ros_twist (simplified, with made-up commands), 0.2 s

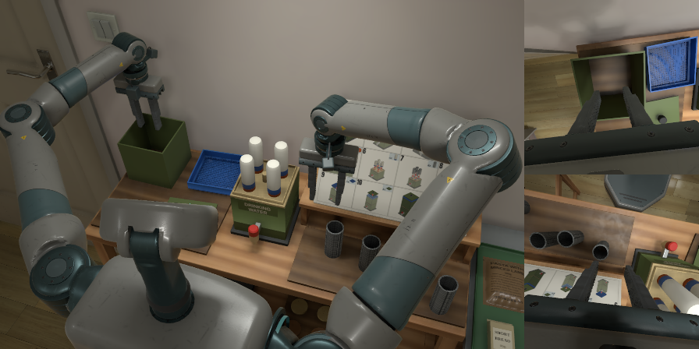R 563 -112 221, -1 0 -100, -7 100 0, 53. L 696 467 198, 0 0 -100, 6 -100 0, 46. Base. Camera -257 -295 1175, 64 27 -72, 35 -94 -4

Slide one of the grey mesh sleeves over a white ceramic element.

right_twist: {linear: {x: -0.013, y: -0.077, z: -0.183}, angular: {x: 0.00, y: 0.00, z: 1.02}}
right_gripper: {position: 0.053}
left_twist: {linear: {x: 0.000, y: 0.000, z: 0.000}, angular: {x: 0.00, y: 0.00, z: 0.00}}
left_gripper: {position: 0.046}
cmd_vel: {linear: {x: 0.000, y: 0.000}, angular: {z: 0.00}}
